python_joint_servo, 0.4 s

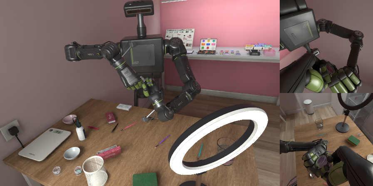R joints 102 29 -91 91 113 -67 43, 445 10 279, -55 24 -80, 78 51 -37, 0, tips 18 33 122, 17 48 122, 6 46 61, -10 43 56, -22 42 51. L joints 44 17 -53 69 4 92 -44, 453 12 323, 22 -40 89, 95 29 -11, 1, tips 13 -34 123, 17 -54 123, 7 -47 63, -10 -43 56, -22 -42 51. Torso joints 372. Base. Camera 1202 111 621, -89 -12 -45, -10 99 -8
right.servo_j([1.787, 0.499, -1.590, 1.590, 1.981, -1.171, 0.746])
right.gripper.move(0.000)
right.move_thumb(0.018, 0.033, 0.122)
right.move_index(0.017, 0.048, 0.122)
right.move_middle(0.006, 0.046, 0.061)
right.move_ring(-0.010, 0.043, 0.056)
right.move_little(-0.022, 0.042, 0.051)
left.servo_j([0.766, 0.304, -0.924, 1.204, 0.066, 1.602, -0.774])
left.gripper.move(0.001)
left.move_thumb(0.013, -0.034, 0.123)
left.move_index(0.017, -0.054, 0.123)
left.move_middle(0.007, -0.047, 0.063)
left.move_ring(-0.010, -0.043, 0.056)
left.move_little(-0.022, -0.042, 0.051)
torso.move(0.372)
base.move(0.000, 0.000, 0.000)

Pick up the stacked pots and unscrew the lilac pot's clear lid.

right.servo_j([1.789, 0.494, -1.589, 1.589, 1.985, -1.175, 0.741])
right.move_thumb(0.021, 0.071, 0.103)
right.move_index(0.025, 0.016, 0.101)
right.move_middle(0.006, 0.046, 0.062)
left.servo_j([0.665, 0.343, -0.885, 1.350, 0.106, 1.420, -0.835])
left.gripper.move(0.000)
left.move_thumb(0.016, -0.040, 0.122)
left.move_index(0.017, -0.048, 0.122)
left.move_middle(0.007, -0.046, 0.062)
left.move_ring(-0.010, -0.043, 0.055)
left.move_little(-0.022, -0.043, 0.050)
